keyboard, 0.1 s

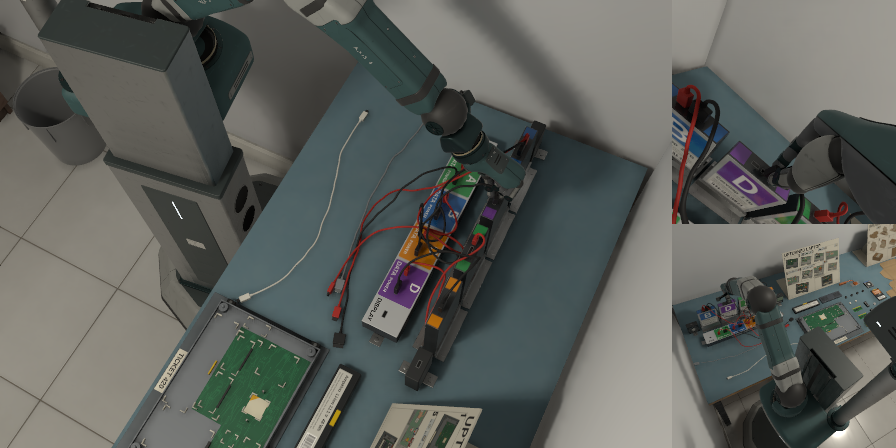R 206 1253 678, 0 100 0, 88 0 -48, 0, tips 12 36 125, 16 53 126, 7 45 63. Base. Camera 1431, -7 89 45, 100 7 0

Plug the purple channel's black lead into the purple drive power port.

-
